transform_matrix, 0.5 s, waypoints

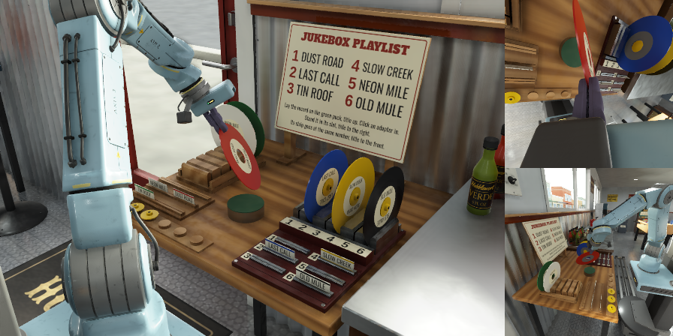R 524 223 216, 32 -40 -86, 47 -72 51, 1. Base. Camera -249 -561 647, 67 60 -44, 65 -76 -3
matrix: 0.819 0.475 0.321 0.524 0.572 -0.718 -0.397 0.223 0.042 0.509 -0.860 0.216; gripper: 0.001
base: 0.000 0.000 0.000

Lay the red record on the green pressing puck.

matrix: 0.509 0.432 0.745 0.475 0.860 -0.283 -0.424 0.208 0.028 0.856 -0.516 0.147; gripper: 0.000
